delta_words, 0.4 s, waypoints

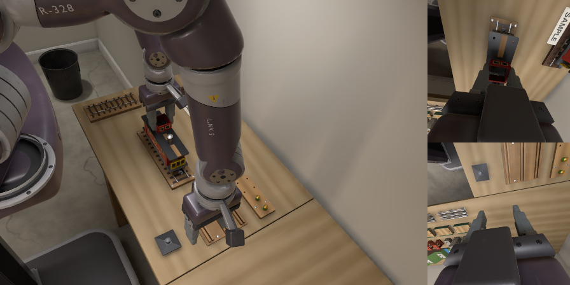R 46 593 299, -1 100 0, 84 1 54, 61. L -82 637 632, 1 100 0, 84 -1 54, 41. Base. Camera 1563, 7 75 66, 100 -10 0

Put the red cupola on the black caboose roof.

R right 0 tipaway 0 L left 2 down 1 cw 1 close 10 B500500500
